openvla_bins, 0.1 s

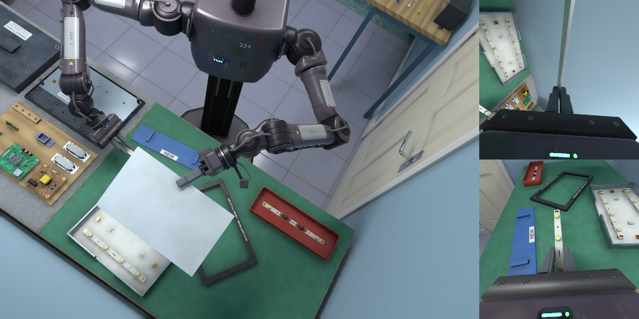R -404 -39 1320, 56 67 49, -53 74 -41, 15. L -155 61 991, -87 50 1, -6 -9 -99, 3. Base. Camera 1331, 17 -40 -90

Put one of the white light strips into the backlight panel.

129 146 121 127 129 129 24 128 128 128 128 128 128 0 128 128 128
